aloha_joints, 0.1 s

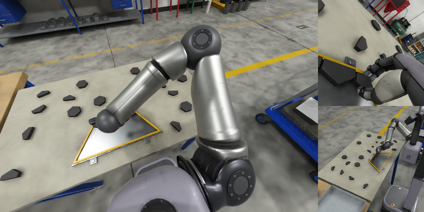R joints 125 13 66 127 -100 -91 140, 390 16 28, 10 -5 -99, 86 -49 11, 19, tips 13 23 104, 20 55 105, 5 55 105, -8 36 47. Torso joints 672. Base. Head -21 58. Camera 115 -25 471, 50 -19 -85, -36 -93 0
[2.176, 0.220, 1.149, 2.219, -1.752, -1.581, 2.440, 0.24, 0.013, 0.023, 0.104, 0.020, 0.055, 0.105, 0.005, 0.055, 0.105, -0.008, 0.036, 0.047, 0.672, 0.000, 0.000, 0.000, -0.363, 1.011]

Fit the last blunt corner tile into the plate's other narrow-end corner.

[2.167, 0.209, 1.137, 2.194, -1.764, -1.570, 2.432, 0.05, 0.013, 0.026, 0.104, 0.020, 0.053, 0.105, 0.005, 0.054, 0.105, -0.008, 0.037, 0.047, 0.672, 0.000, 0.000, 0.000, -0.362, 1.009]
